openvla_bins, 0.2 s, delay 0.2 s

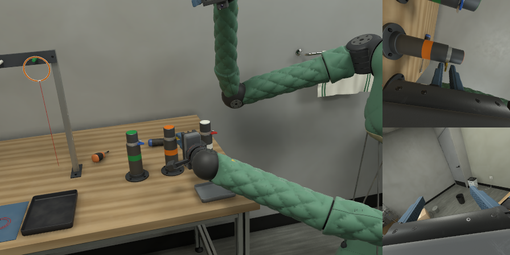R 67 -369 1019, -23 44 -87, -94 14 32, 110. L -36 38 1197, -39 -32 86, -6 -93 -37, 16. Camera 609, -6 -93 -37

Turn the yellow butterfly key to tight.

128 128 128 128 128 128 255 128 128 128 128 128 128 20
